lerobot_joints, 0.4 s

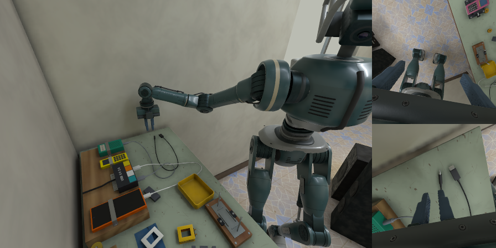R joints -46 39 92 75 47 -107 78, -48 -724 861, -1 -1 -100, -47 88 0, 17. L joints 129 14 -90 91 -52 98 -100, 353 -4 1187, 0 0 -100, 0 -100 0, 110. Torso joints 373. Base. Camera 686 -413 1343, -85 -13 -51, -16 99 0
{"right_j1.pos": -46.3, "right_j2.pos": 39.3, "right_j3.pos": 91.7, "right_j4.pos": 74.6, "right_j5.pos": 47.4, "right_j6.pos": -107.4, "right_j7.pos": 78.3, "right_grip.pos": 16, "left_j1.pos": 129.0, "left_j2.pos": 13.9, "left_j3.pos": -89.7, "left_j4.pos": 91.4, "left_j5.pos": -51.7, "left_j6.pos": 98.1, "left_j7.pos": -99.6, "left_grip.pos": 100, "t1.pos": 373.1, "forward.pos": 0.0, "left.pos": 0.0, "turn_left.pos": 0.0}

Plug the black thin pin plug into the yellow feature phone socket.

{"right_j1.pos": -45.1, "right_j2.pos": 35.6, "right_j3.pos": 92.6, "right_j4.pos": 76.7, "right_j5.pos": 45.7, "right_j6.pos": -107.5, "right_j7.pos": 83.9, "right_grip.pos": 16, "left_j1.pos": 128.9, "left_j2.pos": 13.9, "left_j3.pos": -89.7, "left_j4.pos": 91.3, "left_j5.pos": -51.7, "left_j6.pos": 98.1, "left_j7.pos": -99.7, "left_grip.pos": 100, "t1.pos": 373.1, "forward.pos": 0.0, "left.pos": 0.0, "turn_left.pos": 0.0}
